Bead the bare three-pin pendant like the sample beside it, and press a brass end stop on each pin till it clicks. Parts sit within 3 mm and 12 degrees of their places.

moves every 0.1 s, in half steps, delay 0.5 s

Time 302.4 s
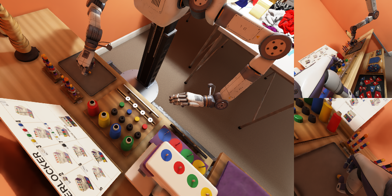C557 R460690399500600500464500407014t517526607i517568608m506544574r490540566l478539559e455648504 L590676356446584503584554495096t515512623i521394624m504394625r487393622l472396602e651573373

R500498500500484500500
R500498500500486498500
R500498500500488498500
R500500500500488500500
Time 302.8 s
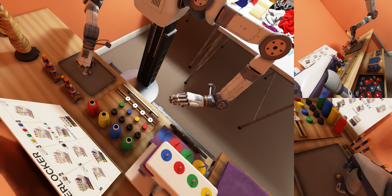C557 R460689400500600500476500403014t517526607i517568608m506544574r490540566l478539559e451646505 L591676356446584503584554495096t515512623i521394624m504394625r487393622l472396602e651573373

R500500500500490500500
R500500500500492500500
R500498500500494500500
hold
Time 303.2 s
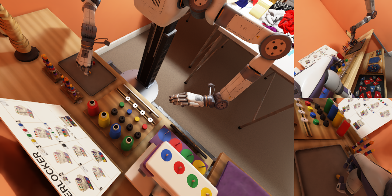C557 R460689399500600500488500401014t517526607i517568608m506544574r490540566l478539559e448643505 L591676356446584503584554495096t515512623i521394624m504394625r487393622l472396602e651573373

R502500498500496500500
hold
R500500500
hold
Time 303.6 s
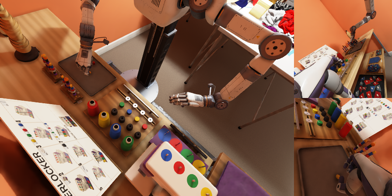C557 R460689399500600500495500400014t517526607i517568608m506544574r490540566l478539559e446642505 L591676356446584503584554495096t515512623i521394624m504394625r487393622l472396602e651573373

hold
hold
hold
R500500500500502502500
